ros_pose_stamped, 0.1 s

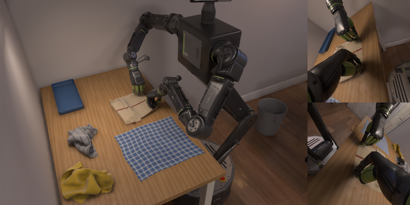R 285 -246 796, 0 1 -100, 2 100 1, 0, tips 14 36 123, 21 46 124, 6 47 125, -13 47 121, -27 49 109. L 257 -86 796, 0 -1 -100, -42 91 -1, 0, tips 16 -56 120, 21 -63 125, 5 -41 122, -13 -51 122, -28 -53 109. Base. Camera 716 948 1672, -31 -73 -60, -91 42 -4
right_pose: {position: {x: 0.2850, y: -0.2458, z: 0.7956}, orientation: {x: 0.008, y: 1.000, z: 0.007, w: 0.002}}
right_gripper: {position: 0.0000}
right_thumb: {thumb_x: 0.0142, thumb_y: 0.0357, thumb_z: 0.1232}
right_index: {index_x: 0.0209, index_y: 0.0460, index_z: 0.1242}
right_middle: {middle_x: 0.0059, middle_y: 0.0470, middle_z: 0.1249}
right_ring: {ring_x: -0.0129, ring_y: 0.0471, ring_z: 0.1212}
right_little: {little_x: -0.0275, little_y: 0.0488, little_z: 0.1092}
left_pose: {position: {x: 0.2571, y: -0.0861, z: 0.7958}, orientation: {x: -0.216, y: 0.976, z: -0.004, w: 0.001}}
left_gripper: {position: 0.0000}
left_thumb: {thumb_x: 0.0165, thumb_y: -0.0557, thumb_z: 0.1200}
left_index: {index_x: 0.0210, index_y: -0.0626, index_z: 0.1248}
left_middle: {middle_x: 0.0050, middle_y: -0.0409, middle_z: 0.1220}
left_ring: {ring_x: -0.0126, ring_y: -0.0509, ring_z: 0.1219}
left_little: {little_x: -0.0279, little_y: -0.0526, little_z: 0.1094}
base: {forward: 0.0000, left: 0.0000, turn_left: 0.000}

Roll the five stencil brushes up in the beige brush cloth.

right_pose: {position: {x: 0.2865, y: -0.2446, z: 0.8045}, orientation: {x: 0.008, y: 1.000, z: 0.007, w: 0.002}}
right_thumb: {thumb_x: 0.0193, thumb_y: 0.0663, thumb_z: 0.1091}
right_index: {index_x: 0.0187, index_y: 0.0294, index_z: 0.1160}
right_middle: {middle_x: 0.0049, middle_y: 0.0371, middle_z: 0.1195}
right_ring: {ring_x: -0.0128, ring_y: 0.0478, ring_z: 0.1211}
right_little: {little_x: -0.0271, little_y: 0.0490, little_z: 0.1091}
left_pose: {position: {x: 0.2579, y: -0.0856, z: 0.8049}, orientation: {x: -0.216, y: 0.976, z: -0.005, w: 0.002}}
left_thumb: {thumb_x: 0.0187, thumb_y: -0.0758, thumb_z: 0.1074}
left_index: {index_x: 0.0207, index_y: -0.0487, index_z: 0.1199}
left_middle: {middle_x: 0.0049, middle_y: -0.0372, middle_z: 0.1198}
left_ring: {ring_x: -0.0126, ring_y: -0.0510, ring_z: 0.1219}
left_little: {little_x: -0.0278, little_y: -0.0526, little_z: 0.1094}
